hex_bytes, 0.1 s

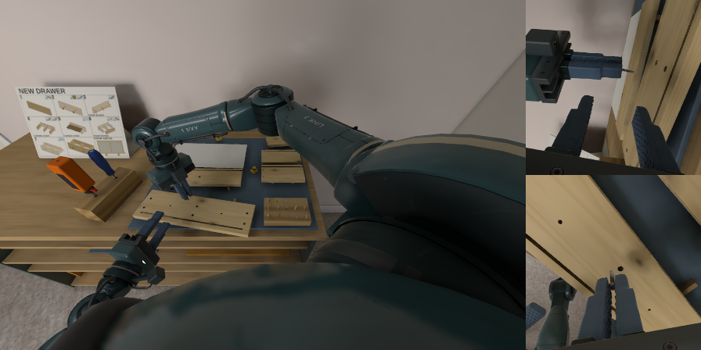R -241 447 347, 14 98 -11, 59 1 81, 6. L -278 442 250, 17 9 98, -2 100 -8, 41. Base. Head -40 46. Camera 548, 0 72 69, 100 0 0

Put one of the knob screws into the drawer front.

8A87617F1817808884FF0800800800800800800A18800800800800800
